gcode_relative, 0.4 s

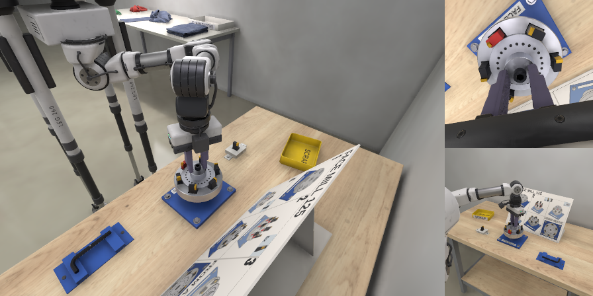R 747 3 942, 0 0 -100, 36 93 0, 25. Base. Camera 1058 -245 1329, -52 57 -64, 72 69 2

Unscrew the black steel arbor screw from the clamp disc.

G91 G1 X0.0 Y0.0 Z0.0 A0.0 B0.0 C0.0 S0.0
